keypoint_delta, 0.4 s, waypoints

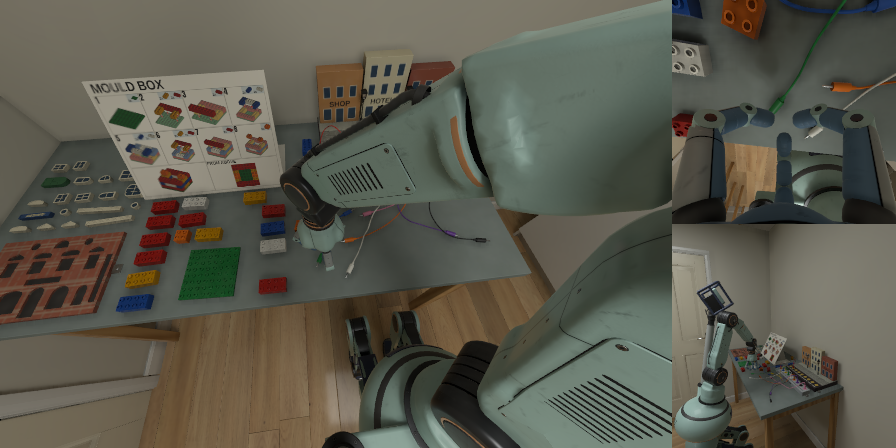R -31 503 216, 1 100 0, 97 -1 -23, 23, tips 0 -20 133, 16 10 132, -17 10 132. Base. Camera 553, 0 87 50, 100 0 0

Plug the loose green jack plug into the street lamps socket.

R497552503498501505503501492t500500500i500500500m500500500 B500500500
